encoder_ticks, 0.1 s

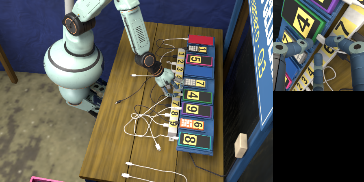R joints 50 26 120 109 28 52, 400 -366 102, 62 -18 -76, -71 29 -64, 27, tips 0 -19 144, 21 11 146, -20 11 146. Torso joints 243. Base. Camera 80 -1226 1232, 8 61 -78, 99 -15 -1
2613,2344,3419,3285,2366,2636,27,0,-19,144,21,11,146,-20,11,146,243,0,0,2048

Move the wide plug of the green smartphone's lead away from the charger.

2580,2307,3440,3287,2297,2723,35,0,-25,146,23,12,146,-22,12,146,243,0,0,2048
